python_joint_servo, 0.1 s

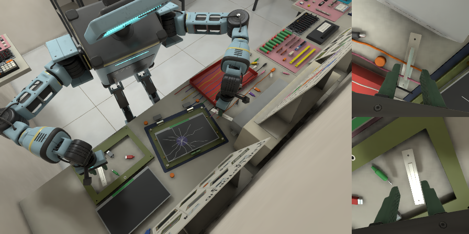R joints 120 64 -90 107 88 -88 48, 493 -352 43, 0 0 -100, -9 -100 0, 38. L joints 135 49 -111 100 97 -78 73, 534 280 40, 0 0 -100, 42 -91 0, 35. Torso joints 334. Base. Camera 899 -174 907, -45 24 -86, 52 86 -4
right.servo_j([2.102, 1.122, -1.578, 1.872, 1.545, -1.545, 0.839])
right.gripper.move(0.038)
left.servo_j([2.362, 0.857, -1.943, 1.742, 1.689, -1.353, 1.274])
left.gripper.move(0.035)
torso.move(0.334)
base.move(0.000, 0.000, 0.000)

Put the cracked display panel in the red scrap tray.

right.servo_j([2.171, 1.051, -1.591, 1.876, 1.601, -1.565, 0.922])
right.gripper.move(0.060)
left.servo_j([2.394, 0.831, -1.922, 1.738, 1.720, -1.389, 1.284])
left.gripper.move(0.060)
torso.move(0.332)
